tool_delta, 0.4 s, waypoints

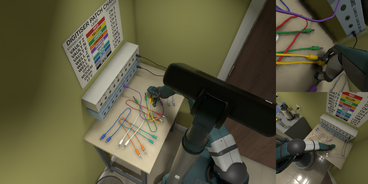R 64 1157 764, 16 98 14, -63 -1 78, 13, tips 17 27 107, 18 66 107, 7 43 75. Base. Camera 2004, -3 82 57, 100 4 0

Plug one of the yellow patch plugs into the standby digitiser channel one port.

R499501498485464463494t500503500i500493500m500500500 B500500500
